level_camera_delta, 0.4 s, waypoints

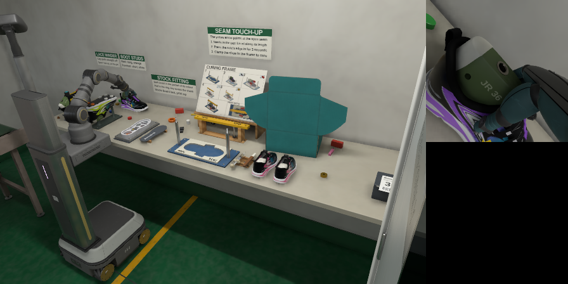R -678 853 2277, 0 100 0, 47 0 88, 56, tips 13 3 106, 17 72 105, 4 70 105. Base. Camera 922, -3 48 87, 100 7 0

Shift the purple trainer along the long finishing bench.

R500478500500500500484t501531497i500473495m500485497 B500500500
